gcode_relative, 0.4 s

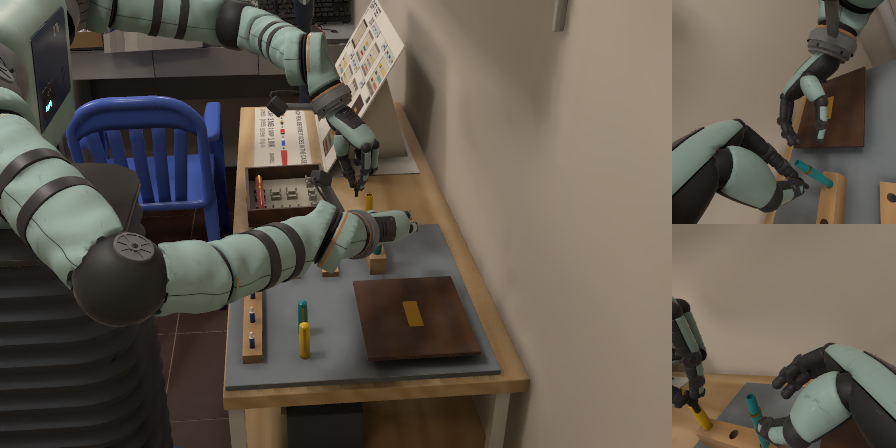R 551 -103 115, -1 87 -49, 100 1 0, 30, tips 13 18 104, 20 60 105, 5 61 106. L 523 -38 152, 4 -3 -100, -73 68 -5, 0, tips 13 -32 104, 14 -45 105, 6 -38 53. Base. Camera 391 -1082 661, 8 87 -48, 100 -9 0

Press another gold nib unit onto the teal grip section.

T1 G91 G1 X0.3 Y32.9 Z-22.9 A0.6 B0.1 C-0.2 S30.1
T2 G91 G1 X26.6 Y-20.6 Z-6.4 A0.0 B-0.1 C-10.8 S0.1
